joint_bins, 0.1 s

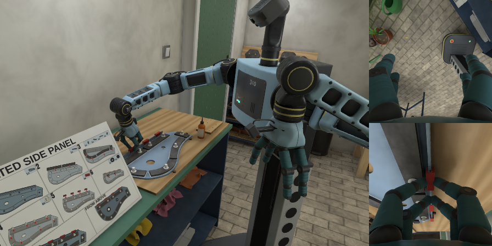R joints 69 35 -81 70 -108 101 -99, 506 -271 872, -25 -24 -94, 69 -72 0, 6, tips 19 -11 130, 19 11 130, -19 6 130, -19 -4 130. L joints 104 107 -73 130 -73 115 -63, 272 410 1123, 0 0 -100, 0 -100 0, 112, tips 19 66 131, 19 -66 131, -19 -66 131, -19 66 131. Torso joints 723. Base. Camera 628 826 1444, -29 -88 -38, -96 29 5

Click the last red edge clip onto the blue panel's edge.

127 127 127 126 127 126 127 0 128 128 128 128 128 128 128 128 128 128 128 128 128 128 128 128 128 128 128 255 128 128 128 128 128 128 128 128 128 128 128 128 128 128 128 128
